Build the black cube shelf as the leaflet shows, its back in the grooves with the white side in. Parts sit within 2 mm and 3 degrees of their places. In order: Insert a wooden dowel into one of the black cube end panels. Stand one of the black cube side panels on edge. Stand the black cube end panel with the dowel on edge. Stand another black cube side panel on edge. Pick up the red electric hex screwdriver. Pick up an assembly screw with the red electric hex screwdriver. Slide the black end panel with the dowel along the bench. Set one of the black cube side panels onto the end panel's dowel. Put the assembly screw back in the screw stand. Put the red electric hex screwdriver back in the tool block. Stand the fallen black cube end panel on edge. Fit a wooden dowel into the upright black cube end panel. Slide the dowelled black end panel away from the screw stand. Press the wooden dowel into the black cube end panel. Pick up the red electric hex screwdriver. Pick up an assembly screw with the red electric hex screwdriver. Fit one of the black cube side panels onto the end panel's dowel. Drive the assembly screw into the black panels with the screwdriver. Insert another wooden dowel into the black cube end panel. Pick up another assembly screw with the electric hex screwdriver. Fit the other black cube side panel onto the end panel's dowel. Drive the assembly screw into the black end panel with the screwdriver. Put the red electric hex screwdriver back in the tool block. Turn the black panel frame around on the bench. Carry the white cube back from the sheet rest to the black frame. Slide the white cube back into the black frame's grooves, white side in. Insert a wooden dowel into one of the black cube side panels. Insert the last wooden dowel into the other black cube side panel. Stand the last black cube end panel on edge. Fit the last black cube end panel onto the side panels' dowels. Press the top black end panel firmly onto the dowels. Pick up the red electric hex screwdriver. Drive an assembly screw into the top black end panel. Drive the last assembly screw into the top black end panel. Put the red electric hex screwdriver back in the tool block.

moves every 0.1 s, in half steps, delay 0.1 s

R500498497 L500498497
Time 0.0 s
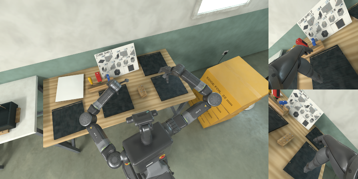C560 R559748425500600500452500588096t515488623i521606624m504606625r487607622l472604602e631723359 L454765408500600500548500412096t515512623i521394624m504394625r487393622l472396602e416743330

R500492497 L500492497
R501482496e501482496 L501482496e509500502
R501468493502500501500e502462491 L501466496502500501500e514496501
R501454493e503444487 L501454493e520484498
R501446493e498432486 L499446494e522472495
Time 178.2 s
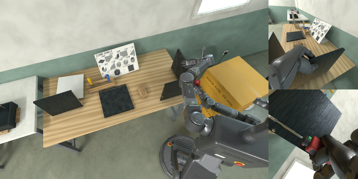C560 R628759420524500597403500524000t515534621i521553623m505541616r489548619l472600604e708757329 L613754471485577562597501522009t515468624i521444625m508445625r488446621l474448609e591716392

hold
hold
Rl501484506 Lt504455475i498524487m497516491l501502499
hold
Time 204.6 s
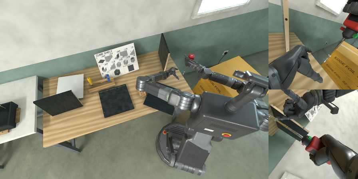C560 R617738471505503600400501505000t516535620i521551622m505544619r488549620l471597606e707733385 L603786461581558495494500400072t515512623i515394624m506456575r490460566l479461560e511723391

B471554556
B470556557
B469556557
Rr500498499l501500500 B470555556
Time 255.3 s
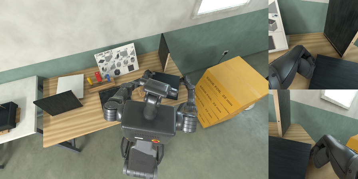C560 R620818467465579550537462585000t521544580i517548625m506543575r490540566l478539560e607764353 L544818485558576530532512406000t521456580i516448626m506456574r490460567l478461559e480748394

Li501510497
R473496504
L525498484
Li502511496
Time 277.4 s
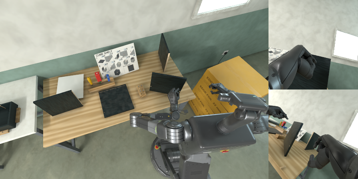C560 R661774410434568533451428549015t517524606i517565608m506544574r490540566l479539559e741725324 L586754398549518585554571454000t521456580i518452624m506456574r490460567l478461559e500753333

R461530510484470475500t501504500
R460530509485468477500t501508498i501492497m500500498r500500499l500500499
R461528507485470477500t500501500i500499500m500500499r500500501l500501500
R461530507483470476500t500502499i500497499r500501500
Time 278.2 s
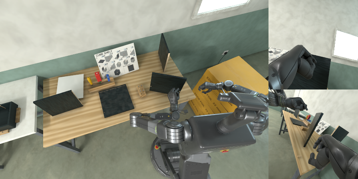C560 R648787411452588496417456535008t517530606i518563608m506543574r490540566l478539560e731726349 L586754398549518585554571454000t521456580i518452624m506456574r490460567l478461559e500753333

R458530507485470477500
R459534506485470477500
R459534506486470476500
R459532506484470475500
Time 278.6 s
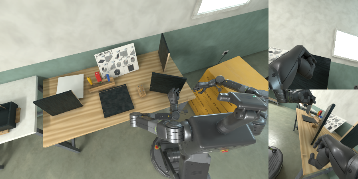C560 R640795412471593476405475519009t517530607i518564608m506543574r490540566l478539560e720727363 L586754398549518585554571454000t521456580i518452624m506456574r490460567l478461559e500753333

R458532505486470476500
R458532505485470477500
R459532506485470477500
R466526504488476480500
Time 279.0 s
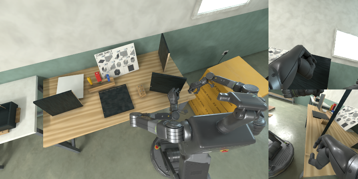C560 R634801413489593465401490503009t517530607i518564608m506543574r490540566l478539560e704729375 L586754398549518585554571454000t521456580i518452624m506456574r490460567l478461559e500753333

R475518503491482485500
R487510500496490492500
R494502498
hold
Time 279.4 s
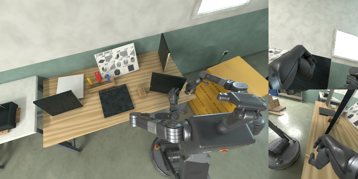C560 R630805413504590458400500491009t517530607i518564608m506543574r490540566l478539560e690730381 L586754398549518585554571454000t521456580i518452624m506456574r490460567l478461559e500753333

hold
hold
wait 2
R503498497
hold
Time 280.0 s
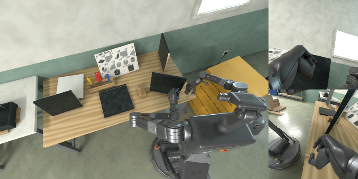C560 R630805413504591458400500490009t517530607i518564608m506543574r490540566l478539560e690730381 L586754398549518585554571454000t521456580i518452624m506456574r490460567l478461559e500753333

hold
R500496497
hold
hold
hold
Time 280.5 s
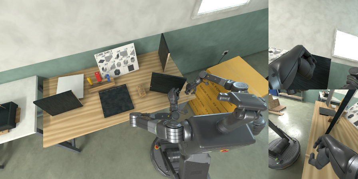C560 R630805413504591458400500490009t517530607i518564608m506543574r490540566l478539560e690730381 L586754398549518585554571454000t521456580i518452624m506456574r490460567l478461559e500753333

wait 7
R500508497
R501518496
R501530493
R501536493
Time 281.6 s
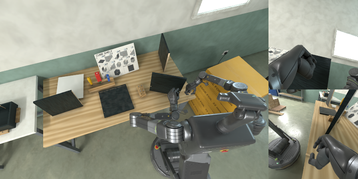C560 R630807413504591458400500490009t517530607i518564608m506543574r490540566l478539560e690731381 L586754398549518585554571454000t521456580i518452624m506456574r490460567l478461559e500753333

R501540493
R502540494
R502536494
R501534496
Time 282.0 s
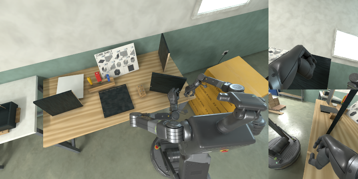C560 R630815412504591458400500490009t517530607i518564608m506543574r490540566l478539560e687735380 L586754398549518585554571454000t521456580i518452624m506456574r490460567l478461559e500753333

R500526497
R500520497
R500514497
R501510498
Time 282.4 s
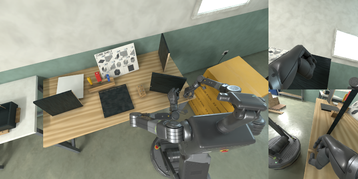C560 R630820411504591458400500490009t517530607i518564608m506543574r490540566l478539560e683739380 L586754398549518585554571454000t521456580i518452624m506456574r490460567l478461559e500753333

hold
R501502498
hold
hold
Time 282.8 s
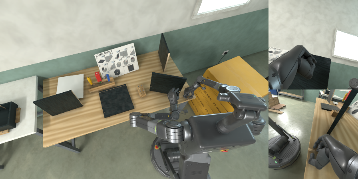C560 R630822412504591458400500490009t517530607i518564608m506543574r490540566l478539560e682740379 L586754398549518585554571454000t521456580i518452624m506456574r490460567l478461559e500753333

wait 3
R500500497
R500502497
hold
R501502496
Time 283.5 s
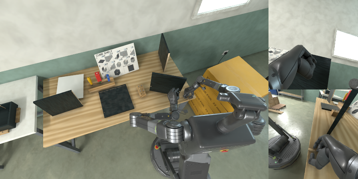C560 R630822411504591458400500490009t517530606i518564608m506543574r490540566l478539560e682740379 L586754398549518585554571454000t521456580i518452624m506456574r490460567l478461559e500753333

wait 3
Rt500505500i500495500
hold
R501500498i501495500
R501500498i501495500
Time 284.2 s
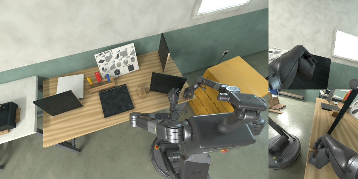C560 R630822411504591458400500490004t518533606i518561608m506543574r490540566l478539560e682740379 L586754398549518585554571454000t521456580i518452624m506456574r490460567l478461559e500753333

Ri501495500
Rt499501500i500495500
Rt499502500i500495500
R500502497t500501500i500498500
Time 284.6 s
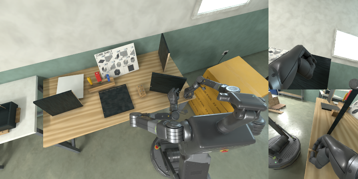C560 R630822411504591458400500490000t518535606i519555608m506543574r490540566l478539560e682740379 L586754398549518585554571454000t521456580i518452624m506456574r490460567l478461559e500753333

R501502498t500501499i500499499r500500499l501500499
Rt500503498i500498498m500500497r500500497l501500497
R501500498
Rt500503499i500496499m500500497r500500497l501500497
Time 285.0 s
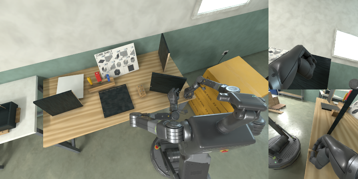C560 R630822411504591458400500490000t518536605i519554607m506543572r490540565l479539558e682740379 L586754398549518585554571454000t521456580i518452624m506456574r490460567l478461559e500753333

R501500498m500500497r500500497l501500497
hold
Rm500500497r500500497l500500498
hold
Rm500500497r500501498l500501498
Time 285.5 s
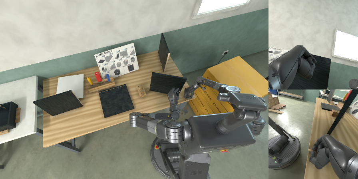C560 R630822411504591458400500490000t518536606i519553608m507543568r490540560l479539554e682740379 L586754398549518585554571454000t521456580i518452624m506456574r490460567l478461559e500753333

hold
hold
Rm500501498r500501499l500501499
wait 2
R501492498r499501499
R503486497
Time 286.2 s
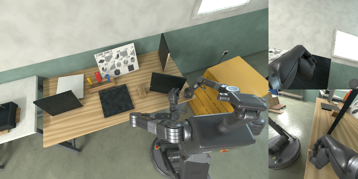C560 R630822411504591458400500490000t518536606i519553608m507544564r490541558l479541552e682740379 L586754398549518585554571454000t521456580i518452624m506456574r490460567l478461559e500753333

R501480498i500497498
R500478497t500502500i500498499m500500502r500500501l500500501
R500476500m500500503r500500502l500500502
R501474498t500502499
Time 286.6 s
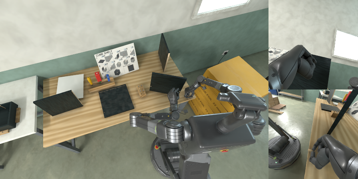C560 R630819411504591458400500490000t518536606i519553608m507544565r490542558l478541552e684738379 L586754398549518585554571454000t521456580i518452624m506456574r490460567l478461559e500753333

R500476497l501499502
R500476497
R501478498
R500476500
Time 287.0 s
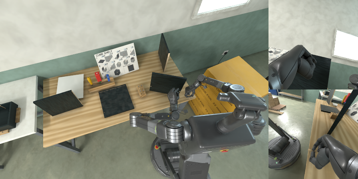C560 R630815411504591458400500490000t518536606i519553608m507544567r490542560l479540555e687736380 L586754398549518585554571454000t521456580i518452624m506456574r490460567l478461559e500753333

R498478499
R500478497
R501484498
hold
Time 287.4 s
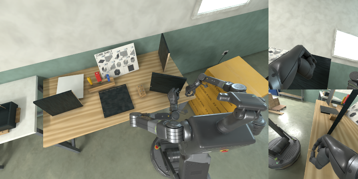C560 R630811411504591458400500490000t518536606i519553608m507544567r490542560l479540555e689734380 L586754398549518585554571454000t521456580i518452624m506456574r490460567l478461559e500753333

hold
hold
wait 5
R500484513499502504500 L506500499506498505500
R502470530500506510500 L509502502512498510500
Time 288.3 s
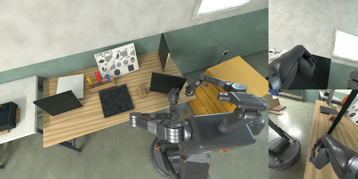C560 R630810411504591458400500490000t518536606i519553608m507544567r490542560l479540555e690733380 L586754398549518585554571454000t521456580i518452624m506456574r490460567l478461559e500753333

R503450554502510517500 L516506505520496516500
R504440565502512520500 L518508509524494522500
R499430571501514524500 L521508509525492523500
R494428567501516524500 L521508509527492524500
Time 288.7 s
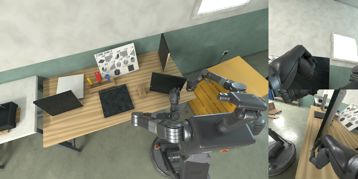C560 R630803420493591458401491496000t518536606i519553608m507544567r490542560l479540555e688732381 L588755399545513588548580464000t521456580i518452624m506456574r490460567l478461559e503755335

R485422563503516525500 L521508509528494523500
R479420555503516525500 L518510509528494523500
R470418547503516525500 L518508509528494523500e525502523
R466420542503516525500 L518508509527492524500
